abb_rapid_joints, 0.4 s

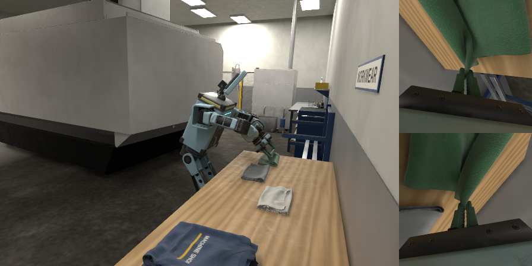R joints 108 22 -112 114 28 -80 -28, 526 -61 888, 73 0 -68, 48 72 51, 6. L joints 87 51 -90 124 18 -75 -50, 525 207 889, 74 1 -67, -48 71 -52, 7. Torso joints 441. Base. Camera 779 -2025 1449, -39 90 -20, 92 40 2
T_ROB_R: MoveAbsJ [108.4,21.7,-112.1,113.6,28.5,-80.1,-27.7], vmax, fine, tool0;
T_ROB_R: g_MoveTo 6.3;
T_ROB_L: MoveAbsJ [87.4,50.8,-89.7,124.2,17.7,-75.0,-50.0], vmax, fine, tool0;
T_ROB_L: g_MoveTo 7.0;
Set_torso [440.7];
Set_base [0.0,0.0,0.0];

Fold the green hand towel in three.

T_ROB_R: MoveAbsJ [104.5,20.3,-116.5,115.9,15.2,-86.1,-20.9], vmax, fine, tool0;
T_ROB_R: g_MoveTo 7.5;
T_ROB_L: MoveAbsJ [81.3,51.5,-92.4,126.2,0.4,-75.4,-43.6], vmax, fine, tool0;
T_ROB_L: g_MoveTo 7.4;
Set_base [0.1,0.0,0.0];
